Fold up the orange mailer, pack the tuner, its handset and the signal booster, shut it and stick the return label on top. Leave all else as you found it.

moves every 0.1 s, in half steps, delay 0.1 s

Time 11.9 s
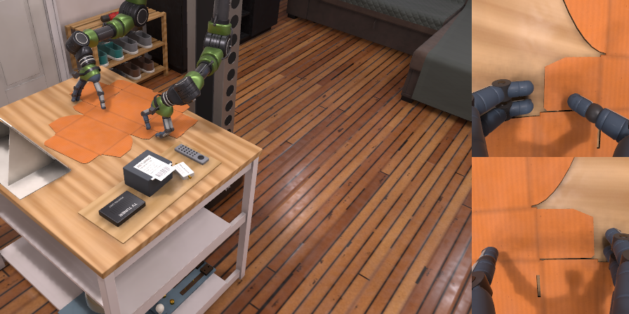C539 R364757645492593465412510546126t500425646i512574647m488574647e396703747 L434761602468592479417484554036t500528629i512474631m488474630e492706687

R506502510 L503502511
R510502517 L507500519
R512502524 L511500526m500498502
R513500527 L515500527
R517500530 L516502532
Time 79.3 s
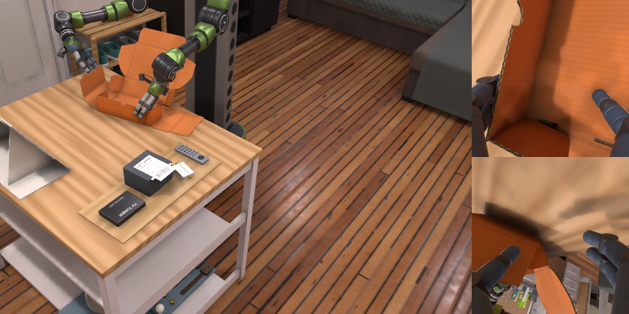C539 R357746690561573468508535593079t500453646i512547647m488551646e394698774 L423754629452586482522532592100t500561645i512445647m488443646e487685697

R590530492502564440500
R586516481497544458500
R582504473494526471500
R577498472492514483500
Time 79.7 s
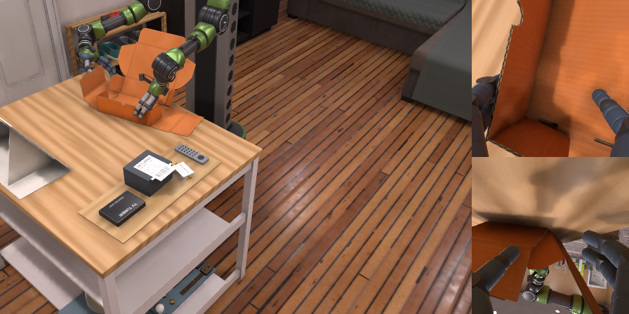C539 R372751690566549443553523581077t500453646i512547647m488547646e409700785 L423754629452586482522532592100t500561645i512445647m488443646e487685697

R570494472493508488500
R553496482496504491500
R530498490497502495500t500501500
hold
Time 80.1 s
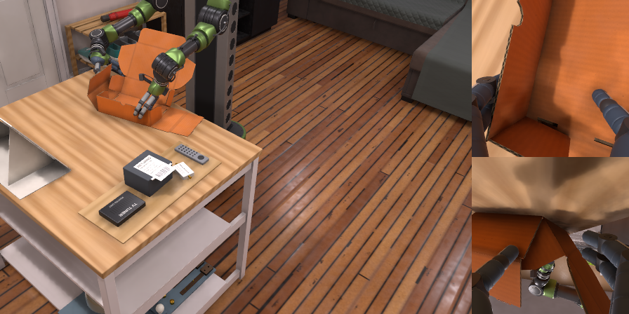C539 R384751686566540436561521576078t500452645i512547647m488546646e415700790 L423754629452586482522532592100t500561645i512445647m488443646e487685697

Rt500502500
hold
hold
R520498489499502498500t500508494i500492493m500495496
R535498479495504495500t500511490i500490490
